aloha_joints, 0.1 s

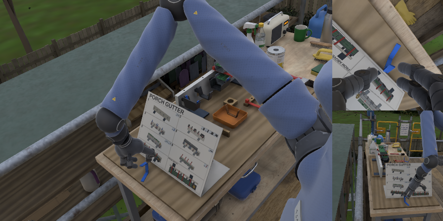R joints -46 144 24 115 -65 14 143, 654 -464 125, -11 -32 -94, 98 9 -15, 35, tips 0 -29 176, 15 28 178, -15 28 178. Torso joints 690. Base. Camera 348 389 1050, 15 -78 -61, -99 -9 -13
[-0.809, 2.516, 0.423, 2.005, -1.133, 0.248, 2.501, 0.23, 0.000, -0.029, 0.176, 0.015, 0.028, 0.178, -0.015, 0.028, 0.178, 0.690, 0.000, 0.000, 0.000]

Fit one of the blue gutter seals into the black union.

[-0.814, 2.513, 0.431, 2.006, -1.140, 0.239, 2.503, 0.23, 0.000, -0.029, 0.176, 0.015, 0.028, 0.178, -0.015, 0.027, 0.178, 0.690, 0.000, 0.000, 0.000]
